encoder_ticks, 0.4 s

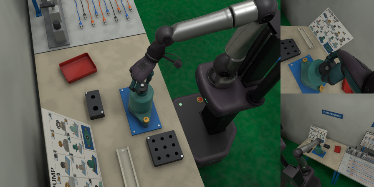R joints 31 -3 26 107 27 46 -45, 482 42 1066, 0 0 -100, 90 44 1, 43, tips 15 17 124, 24 74 125, 7 75 125, -10 43 56, -22 41 51. Torso joints 594. Base. Camera 686 576 2022, -17 -46 -87, -96 28 4
2404,2020,2348,3260,2360,2569,1537,43,15,17,124,24,74,125,7,75,125,-10,43,56,-22,41,51,594,0,0,2048

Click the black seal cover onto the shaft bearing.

2400,2032,2348,3286,2368,2533,1518,28,16,39,120,23,62,123,6,64,122,-10,43,55,-21,41,51,594,0,0,2048
